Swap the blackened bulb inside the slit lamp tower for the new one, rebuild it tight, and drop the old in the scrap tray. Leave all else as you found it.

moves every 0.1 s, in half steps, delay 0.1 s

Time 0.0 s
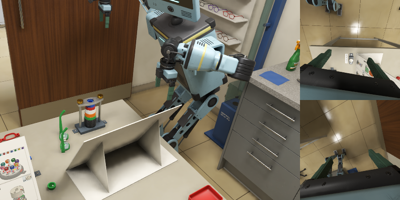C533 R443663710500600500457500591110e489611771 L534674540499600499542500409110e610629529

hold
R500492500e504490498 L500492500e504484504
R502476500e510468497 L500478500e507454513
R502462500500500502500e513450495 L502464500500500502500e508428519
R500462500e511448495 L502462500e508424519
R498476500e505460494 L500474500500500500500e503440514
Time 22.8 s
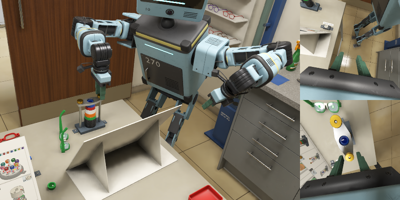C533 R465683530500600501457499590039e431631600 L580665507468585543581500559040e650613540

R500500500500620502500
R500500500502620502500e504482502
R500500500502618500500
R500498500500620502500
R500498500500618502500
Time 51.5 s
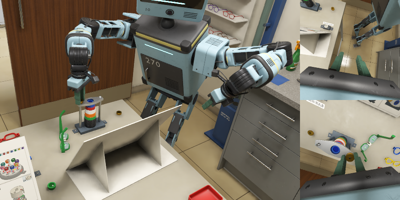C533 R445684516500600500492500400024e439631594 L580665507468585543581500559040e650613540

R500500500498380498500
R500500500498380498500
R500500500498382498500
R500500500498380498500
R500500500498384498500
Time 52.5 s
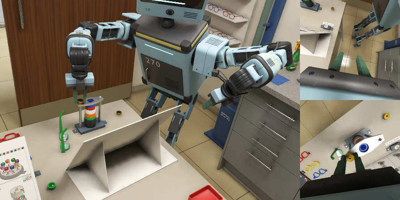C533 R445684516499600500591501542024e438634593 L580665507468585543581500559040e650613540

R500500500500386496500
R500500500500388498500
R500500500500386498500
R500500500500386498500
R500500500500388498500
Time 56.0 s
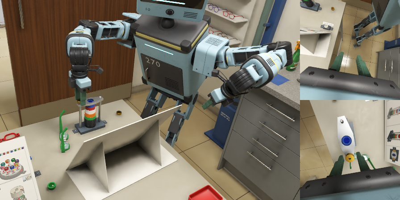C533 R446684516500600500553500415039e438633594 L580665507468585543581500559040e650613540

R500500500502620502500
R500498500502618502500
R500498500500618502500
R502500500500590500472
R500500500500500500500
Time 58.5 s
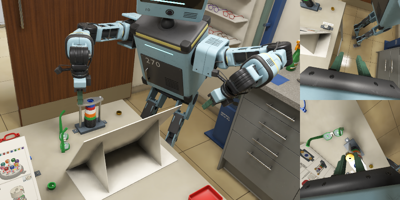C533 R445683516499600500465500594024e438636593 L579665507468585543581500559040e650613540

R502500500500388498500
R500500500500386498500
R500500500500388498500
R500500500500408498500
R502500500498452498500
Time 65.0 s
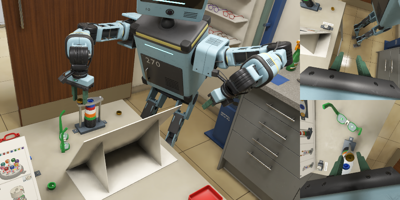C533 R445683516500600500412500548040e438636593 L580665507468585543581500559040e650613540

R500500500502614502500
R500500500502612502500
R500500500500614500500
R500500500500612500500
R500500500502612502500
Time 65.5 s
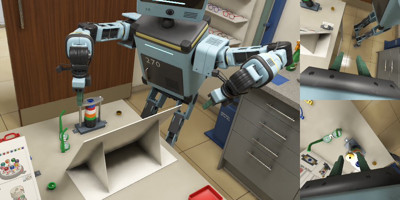C533 R446683516500600500499500600040e438636593 L580665507468585543581500559040e650613540

R500500500502614502500
R500500500500614502500
R500500500500612500500e500488500
R500500500502614500500
R500498500502614502500
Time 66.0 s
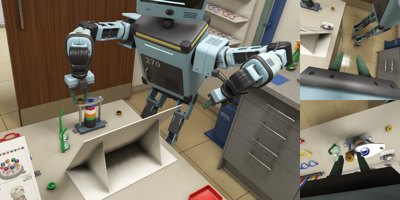C533 R445683516500600500592500539040e438634593 L580665507468585543581500559040e650613540

R502500500500612502500
R500500500500612502500
R498500502502614502500
R500500500502612500500
R502500500500614500500
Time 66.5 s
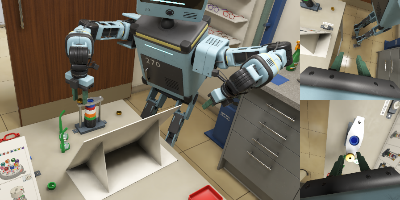C533 R445683516500600500579500439040e438632593 L580665507468585543581500559040e650613540

R500500500500616502500
R500500500502618502500
R500500500502620502500
R500500500502596500472
R500500500500510500500
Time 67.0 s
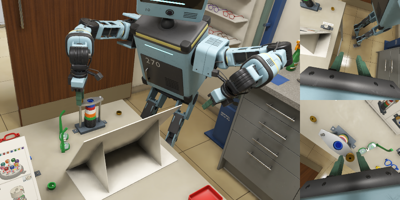C533 R446683516500600500493500400039e439631594 L580665507468585543581500559040e650613540

R500500500500424500500
R500500500500388498500
R500500500498382498500
R500500500498382498500
R500500500498386498500
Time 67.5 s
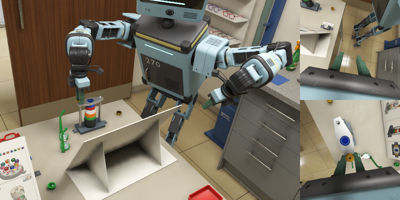C533 R445683516500600500563500422024e438633593 L580665507468585543581500559040e650613540

R500500500498386498500e498500502
R500500500498386498500
R500500500498388498500
R500500500498388496500
R502500500498388496500
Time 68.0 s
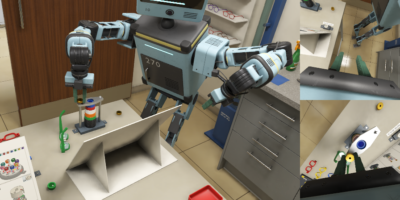C533 R445683516499600500598501518024e438633593 L580665507468585543581500559040e650613540

R502500500500388496500
R502500500500386496500
R502500500500388496500
R502500500500388496500
R502500500500386496500
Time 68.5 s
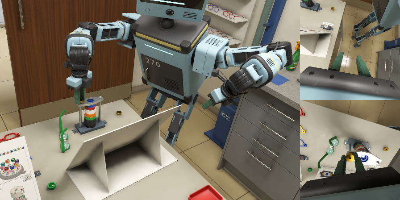C533 R445683516499600500533500595024e438635593 L579665507468585543581500559040e650613540

R502500500500386498500
R502500500500386498500
R502498500500386498500e502496500
R502498500500388498500
R502496500500386498500
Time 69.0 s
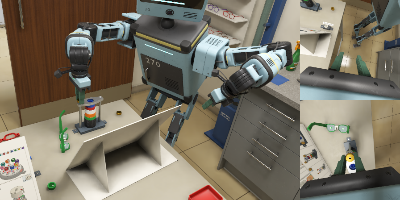C533 R445683516499600500432500573024e438636593 L580665507468585543581500559040e650613540

R500498500500388498500
R500496500500402498500
R500498500500444498500
R500498502500482500500
hold
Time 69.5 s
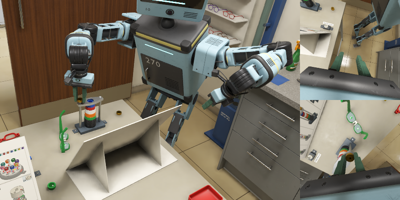C533 R446682516500600500400500505024e438636593 L580665507468585543581500559040e650613540

R500498500500500500500
R500500500
hold
R500494500
R500474500
R508456505
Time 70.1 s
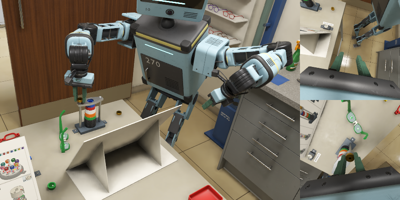C533 R445682516500600500400500504024e438636593 L580665507468585543581500559040e650613540

R531454515
R555462530
R582480545
R601496555500500500500
R609502557e491490509
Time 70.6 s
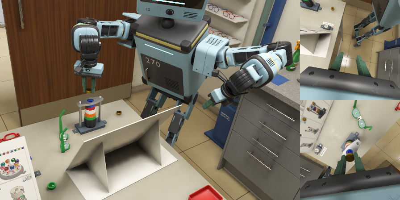C533 R460672524500600500400500504024e435631597 L580665507468585543581500559040e650613540

R609504555e500488504
R607512555502500500500
R601530553
R582560543
R559592530
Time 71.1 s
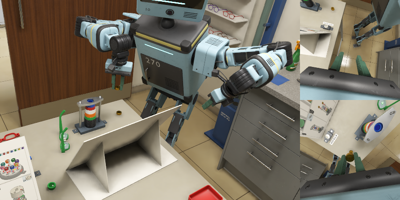C533 R486676537499600500400499504024e436629596 L580665507468585543581500559040e650613540

R531612515
R512620505
R502618502e499556494
R502606502
R500584500
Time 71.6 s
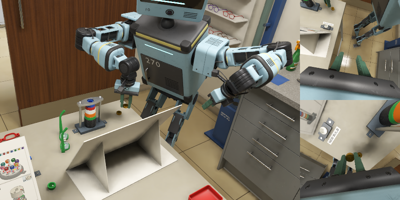C533 R494705542500600500400500504024e436644593 L579665507468585543581500559040e650613540

R500562498
R500544500
R500528500
R498514500
hold
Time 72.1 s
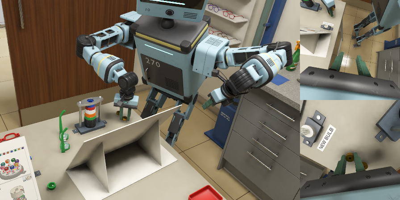C533 R495721542500600500400500504024e437653593 L580665507468585543581500559040e650613540

hold
R500502500
R500506500
R500510500
R500500500
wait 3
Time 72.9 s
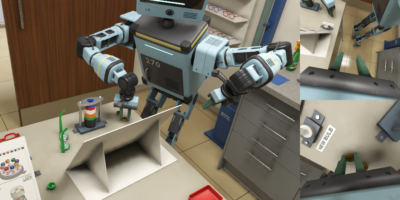C533 R495721542500600500400500504024e437653593 L580665507468585543581500559040e650613540

hold
hold
R500500500500500500516
hold
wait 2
R500492500500500500520
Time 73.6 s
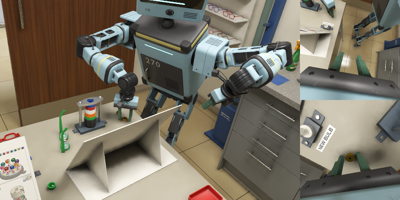C533 R495721542500600500400500504040e437653593 L580665507468585543581500559040e650613540

R500472500
R500448500
R500426500
R500410500500502500500
R496394498500504500500
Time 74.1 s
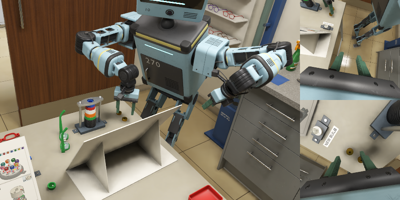C533 R494708542500600500400500504060e436647593 L580665507468585543581500559040e650613540

R487390493500512500500
R467398485500530500500
R446410476502552500500
R427430466502570500500e492456517
R414446459500580502500
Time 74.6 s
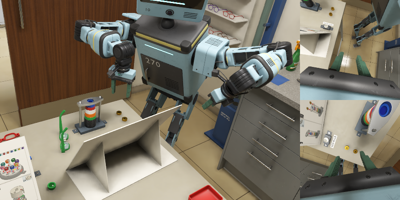C533 R486681538500600500406500534060e435634596 L580665507468585543581500559040e650613540

R408458456500580502500
R408468456500568502500
R412486459500544500500
R425502464500520500500
R448514477
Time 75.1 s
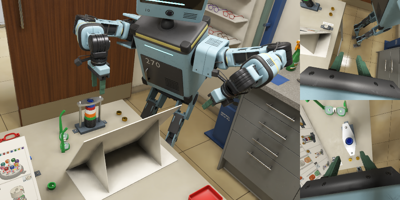C533 R461673526500600500440500580060e434628598 L580665507468585542581500559040e650614540

R471516487
R489510493
R498504498
R500502500
hold
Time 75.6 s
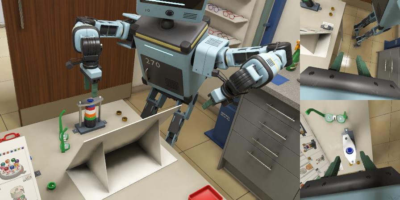C533 R455675523500600500441500581060e434630597 L580665507468585543581500559040e650614540

hold
R500524500
R500548500
R498552500
R498542498
R500526498498500500500
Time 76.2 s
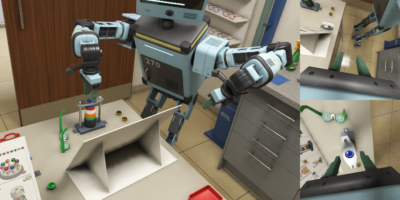C533 R455683523500600500441500581060e433634598 L580665507468585543581500559040e650614540

R502512500498500500472
hold
hold
hold
R500498500
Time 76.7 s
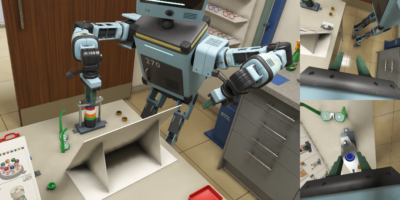C533 R455687523500600499441500581043e432636598 L580665507468585543581500559040e650614540

R500480500
R500458500
R502444502
R507442511
R523460547e479472528
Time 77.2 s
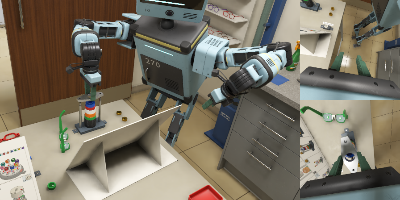C533 R455678524500600499441500581043e433631598 L580665507468585543581500559040e650614540

R542484583e457480550
R550496604e454488556
R555504610502500500500e458492554
R557510610e465496549
R556518606e472498541
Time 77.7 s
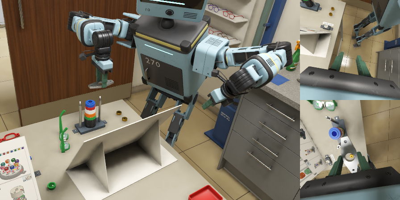C533 R466674545499600499441501581043e424628610 L579665507468585543581500559040e650613540

R545550589e475516530
R533582568e482532516
R518610536
R507618513
R502618502
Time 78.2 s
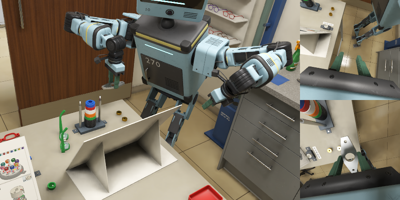C533 R477691565500600500441500581043e418634616 L580665507468585543581500559040e650613540

R500610500
R500588500e503542492
R500566500
R500544500
R500532500500502500500
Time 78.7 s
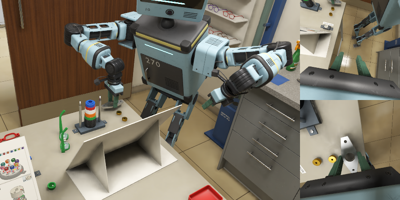C533 R477718565500600500440500580043e418648614 L580665507468585543581500559040e650613540

R500516500
hold
hold
R500500500500500500500
hold
hold
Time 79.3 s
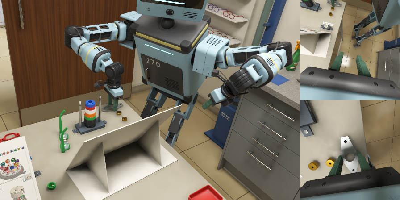C533 R477722565500600499441501581043e418650614 L580665507468585543581500559040e650613540

hold
R500500500500500500516
hold
hold
hold
R500492500
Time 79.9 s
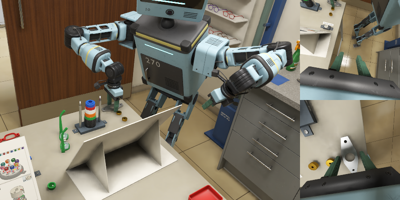C533 R477722565500600499441501581059e418650614 L580665507468585543581500559040e650613540

R500472500
R496450498500504498500
R491426493499514492500
R480426482498532482500
R463450466495556469500
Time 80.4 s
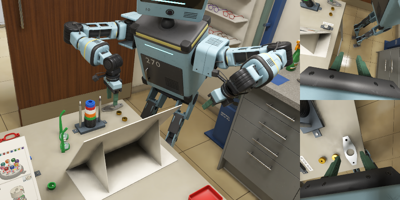C533 R475707563507600498452505587059e415645619 L580665507468585543581500559040e650613540

R450474455494572459500e467516567
R445482448493578453500e471522567
R445480446493580453500
R443478446493580455500
R441478446493578455500
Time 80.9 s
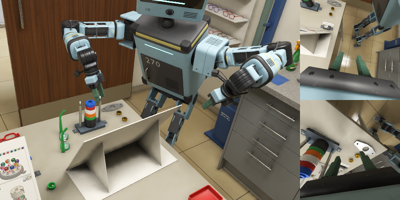C533 R461701551537590478519516597059e409649632 L580665507468585543581500559040e650613540

R441480446493578455500
R446488442492574459500
R466506438493560467500e499516506
R490526443496540478500
R507532454497520490500
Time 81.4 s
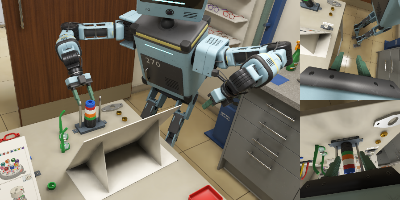C533 R448699535543572446577502564059e407655641 L579665507468585543581500559040e650613540

R513528471498506498500
R510516485
hold
R502502500
hold
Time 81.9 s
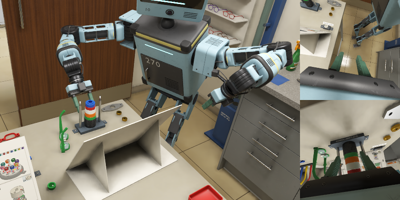C533 R450704530542571443580500559059e408658636 L580665507468585543581500559040e650613540

hold
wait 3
L502500500500498500500
L504500500
L506500503500496502500
L508500503502494502500
